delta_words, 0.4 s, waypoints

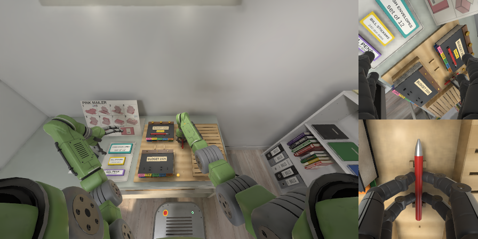R 26 820 466, 0 100 0, 100 0 2, 6, tips 19 -10 146, 18 12 146, -18 11 146, -18 -11 146. L -387 601 339, 21 93 31, 53 -37 76, 126, tips 18 74 147, 18 -74 147, -18 -74 147, -18 74 147. Base. Camera 865, 0 77 63, 100 0 0

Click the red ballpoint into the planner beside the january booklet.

R left 22 up 105 near 44 cw 23 close 6t500516492i500477489m500478489r500521490 L right 0 B500500500
